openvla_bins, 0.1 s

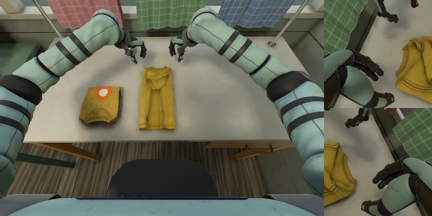R 62 -227 584, 0 47 88, -53 -75 40, 35, tips 12 16 105, 18 63 105, 3 63 105. L -99 -217 579, 1 48 88, -57 73 -39, 34, tips 12 -16 104, 18 -62 105, 3 -63 105. Base. Head 0 54. Camera 1350, 0 -47 -88

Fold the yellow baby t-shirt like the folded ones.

128 128 128 128 128 128 110 128 128 128 128 128 128 128 128 128 127 127 129 128 128 128 109 128 128 128 128 128 128 128 128 128 128 128 128 128 128
